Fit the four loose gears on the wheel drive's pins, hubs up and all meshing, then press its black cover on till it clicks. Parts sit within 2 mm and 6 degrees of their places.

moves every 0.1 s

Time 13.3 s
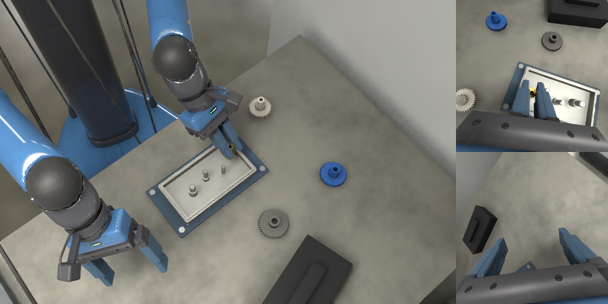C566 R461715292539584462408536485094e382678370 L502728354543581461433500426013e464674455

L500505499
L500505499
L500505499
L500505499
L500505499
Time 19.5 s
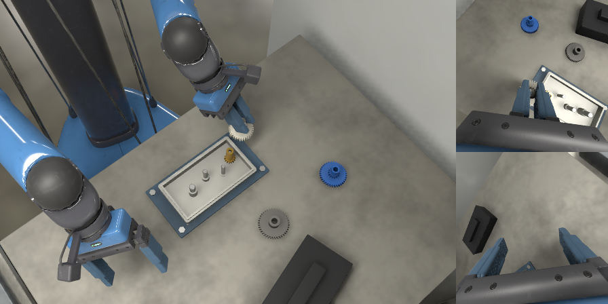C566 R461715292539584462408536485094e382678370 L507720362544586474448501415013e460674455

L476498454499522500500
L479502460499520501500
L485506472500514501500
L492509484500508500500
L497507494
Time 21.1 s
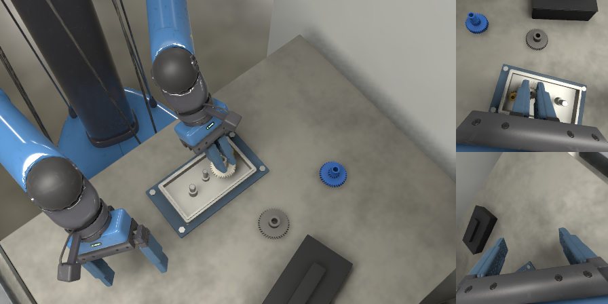C566 R461715292539584462408536485094e382678370 L499726346536586463427500431013e465677446

L500505500
L500505500
L500505500
L500505500
L500505500
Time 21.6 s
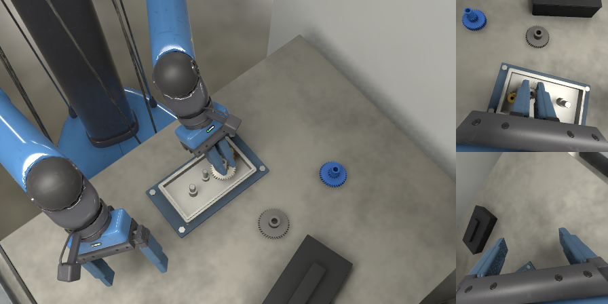C566 R461715292539584462408536485094e382678370 L499729346536586463427500431013e465677446

L500505500
L500505500
L500505500
L500505500
L500505500
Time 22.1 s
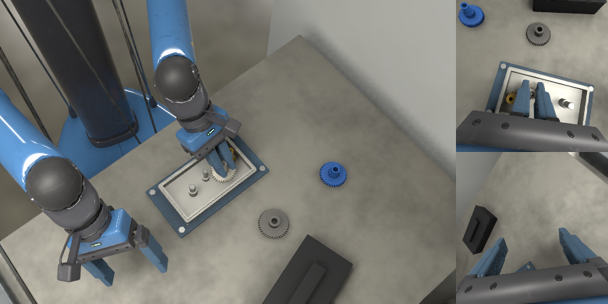C566 R461715292539584462408536485094e382678370 L499732346536586463427500431013e465677446

L500504500
L500503500
hold
hold
L500500500500500500510
hold
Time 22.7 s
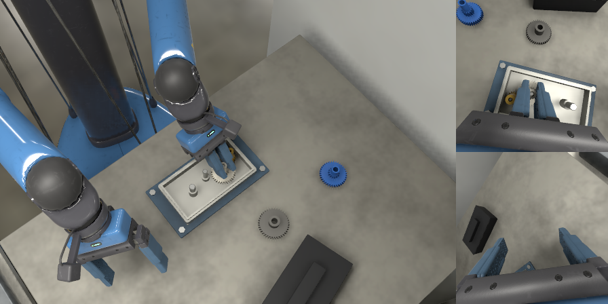C566 R461715292539584462408536485094e382678370 L499733346536586463428500431013e465677446

hold
hold
hold
hold
L500490500
L501480500
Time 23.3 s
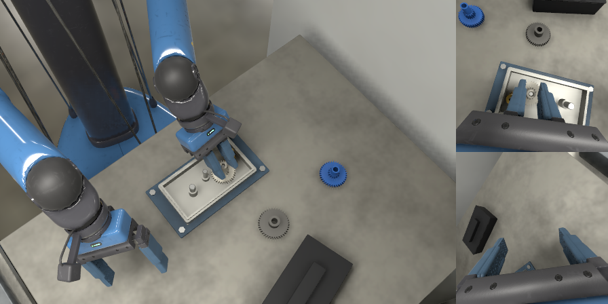C566 R461715292539584462408536485094e382678370 L499730346536586463427500431023e465677446

L508474501500498500500
L518473502500496500500
L531483501500494500500
L542495501501491500500
L547501502501490500500
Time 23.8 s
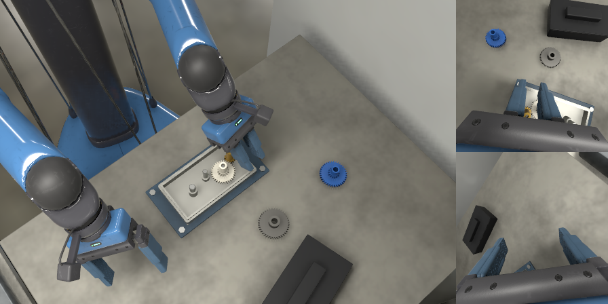C566 R461715292539584462408536485094e382678370 L514722346539586467436500424023e463678441

L547503502500490500500
L547504502500490499500
L547504503500490499500
L547504503499490499500
L546504502499491499500
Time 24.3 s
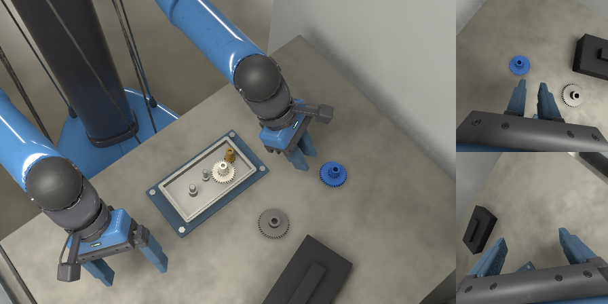C566 R461715292539584462408536485094e382678370 L540724347545586474451500413023e466680428

L541506502500491499500
L535507501500492499500
L524509501500495499500
L513509501
L505505500500499499500
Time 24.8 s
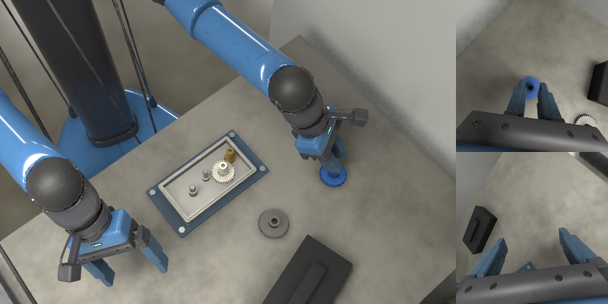C566 R461715292539584462408536485094e382678370 L554728348548585478459500409023e473680420

hold
hold
hold
L503509499500500500520
L506517497
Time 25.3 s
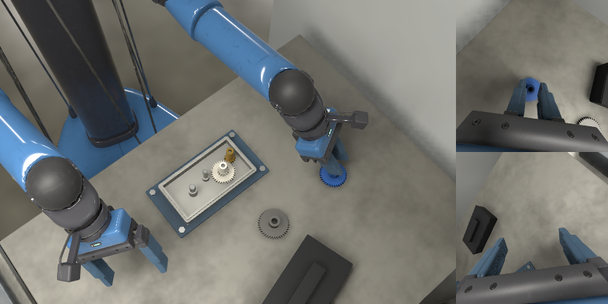C566 R461715292539584462408536485094e382678370 L554730347548585479459500409023e473680420

L505519498
L503516499
L501509500
hold
hold
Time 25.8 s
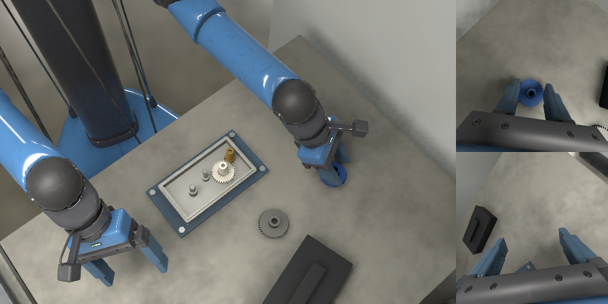C566 R461715292539584462408536485094e382678370 L556737347548585479460500409043e474680418

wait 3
L500500500500500500460
L500500500500500500460
L500500500500500500460
hold
L500499500500500500462
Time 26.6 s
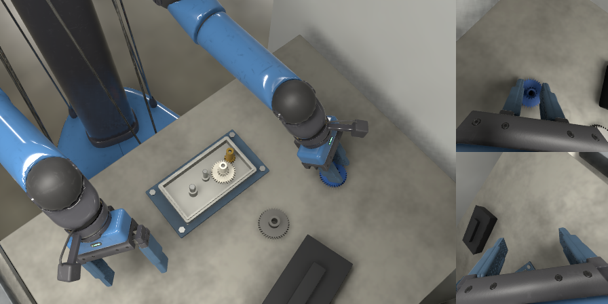C566 R461715292539584462408536485094e382678370 L556737347548585479460500409023e474680418

hold
hold
hold
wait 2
L498489500
L495478500499501500500
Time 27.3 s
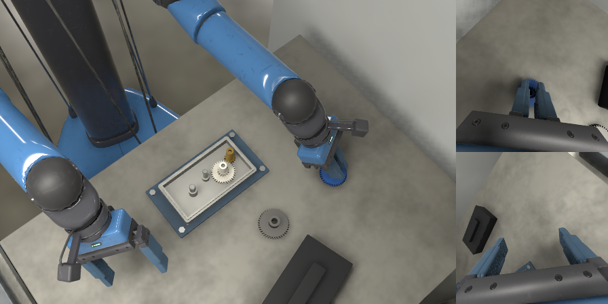C566 R461715292539584462408536485094e382678370 L556735347548585479460500409014e474680419

L481473499500504500500
L466472498500508500500
L456477497500510500500
L451484497500511500500
L449490497500512500500
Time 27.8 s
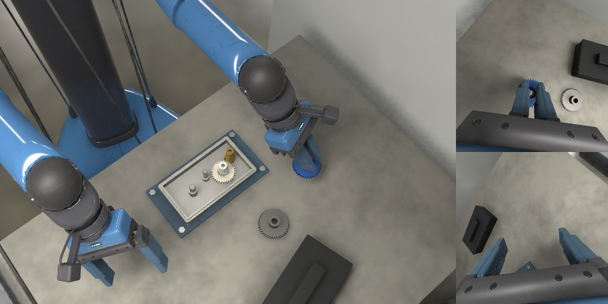C566 R461715292539584462408536485094e382678370 L537722346545585472447500415014e466680428

L449494496500512501500
L449496496500512501500
L448497496500512500500
L447497497500512500500
L448499497500512501500
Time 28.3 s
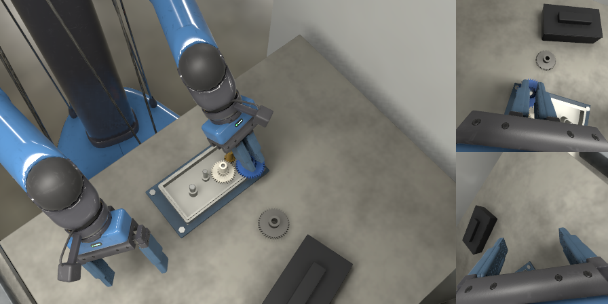C566 R461715292539584462408536485094e382678370 L512719344539585463431500428014e464678442

L451501497500512501500
L457504497500510501500
L471508498500507501500
L483510499500504500500
L492507499500502500500
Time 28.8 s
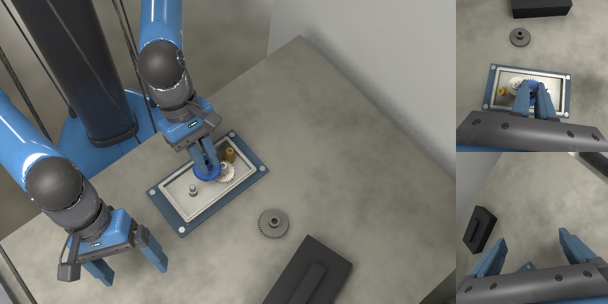C566 R461715292539584462408536485094e382678370 L490721343532585458419500441014e468677448

hold
hold
hold
L500501501
L500503500500499501500
L500505500
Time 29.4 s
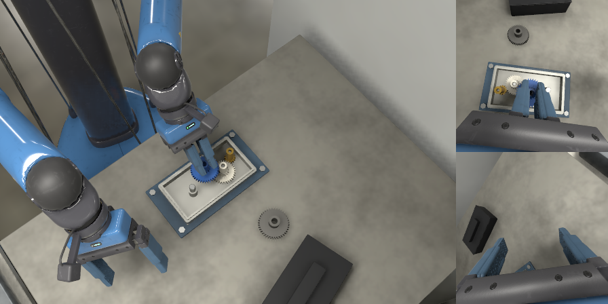C566 R461715292539584462408536485094e382678370 L489723343531585457419500441014e468677448

L500506500
L500505500
L500505500499500500500
L500505500
L500505500
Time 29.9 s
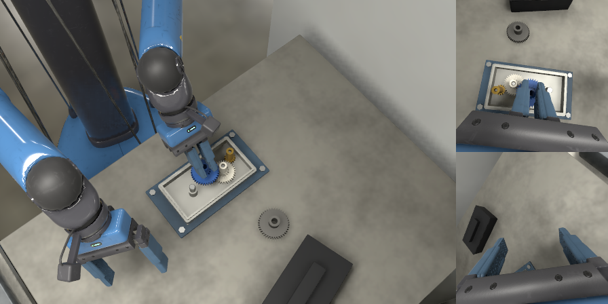C566 R461715292539584462408536485094e382678370 L489726343531585457419499441014e468677448

L500505500
L500505500
L500505500
L500506500
L500506500
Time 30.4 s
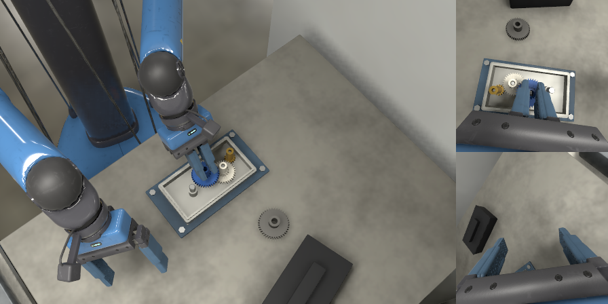C566 R461715292539584462408536485094e382678370 L489729343531585457419499441014e468677448

L500505500
L500504500
hold
hold
L500500500500500500515
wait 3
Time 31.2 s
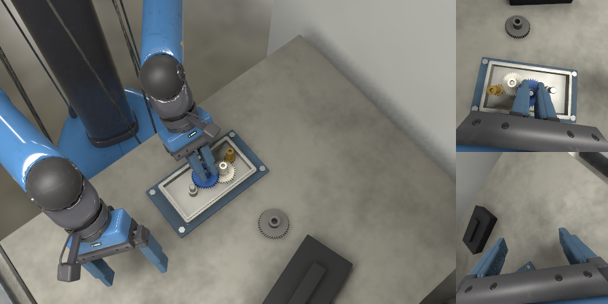C566 R461715292539584462408536485094e382678370 L489731343531585457419499441014e468677448

hold
hold
hold
hold
L501490500
L504481498
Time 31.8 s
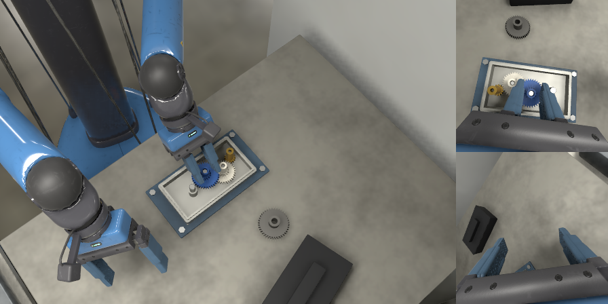C566 R461715292539584462408536485094e382678370 L490730343531585457419499441029e468677448

L515481490500498500500
L528485481501496500500
L536493477501495500500
L539502475500494500500
L539506475500494499500
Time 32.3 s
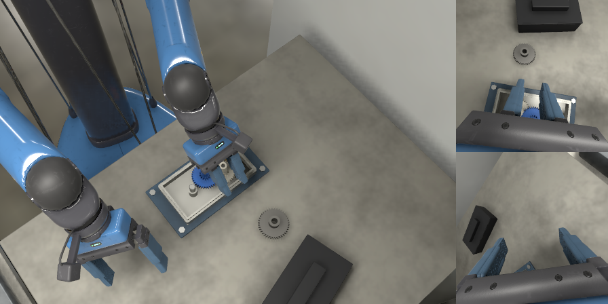C566 R461715292539584462408536485094e382678370 L504724333533585460424499435029e466679434

L537508476500494499500
L533509479500495499500
L528510482500496499500
L519510488
L510509494500498500500
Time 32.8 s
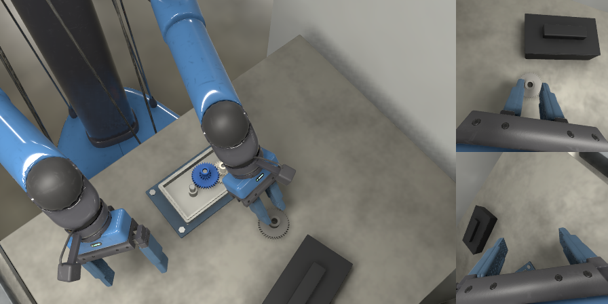C566 R461715292539584462408536485094e382678370 L521729322537585463429500429029e471680419

L504505498
L501502500
hold
hold
L502508497500500500520
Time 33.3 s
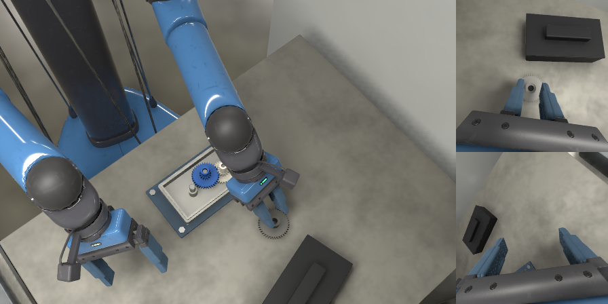C566 R461715292539584462408536485094e382678370 L522731321538585463430500428029e471680418

L505517495
L504519496
L502516498
L501509500
L500502500
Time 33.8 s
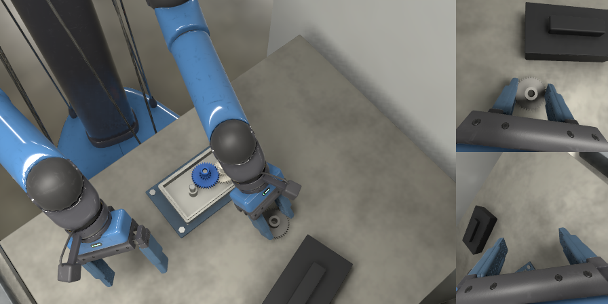C566 R461715292539584462408536485094e382678370 L524739320538585463430500428049e472679415

hold
hold
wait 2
L500500501500500500460
L500500501500500500460
L500500500500500500460
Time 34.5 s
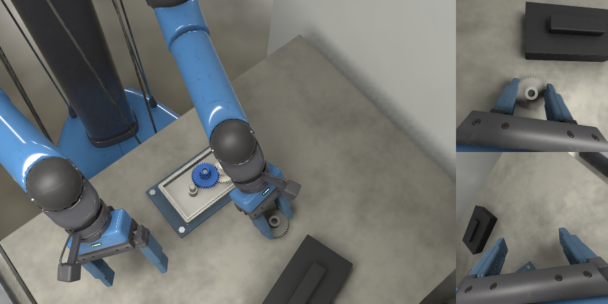C566 R461715292539584462408536485094e382678370 L524739320538585463430500428047e472679415

L500499500500500500460
hold
hold
hold
hold
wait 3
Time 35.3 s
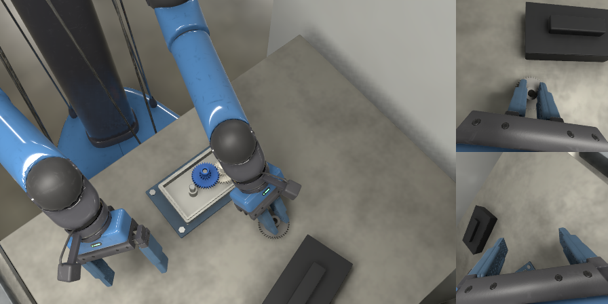C566 R461715292539584462408536485094e382678370 L524739320538585463430500428021e472679415

L499488500
L495477501500501500500
L483470506500503500500
L470468512500505500500
L460473515500507500500
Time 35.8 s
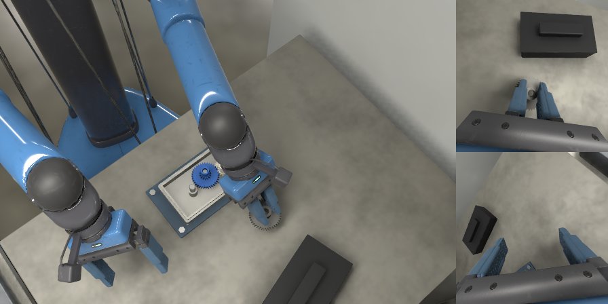C566 R461715292539584462408536485094e382678370 L517727322536585462427500432021e470680421

L454482517500509500500
L451490517500509500500
L451494517500509500500
L454498516500509500500
L460502515500507501500
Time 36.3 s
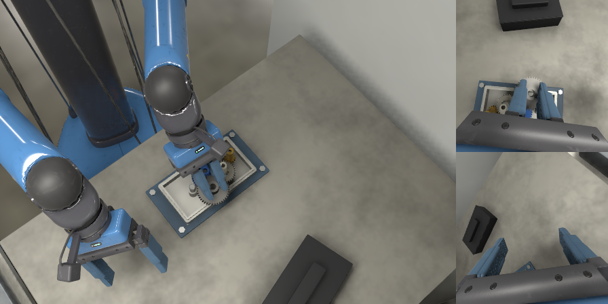C566 R461715292539584462408536485094e382678370 L491721332530585456417501444021e468679437

L472507510500505501500
L484510506500503500500
L493507502
hold
L499500500
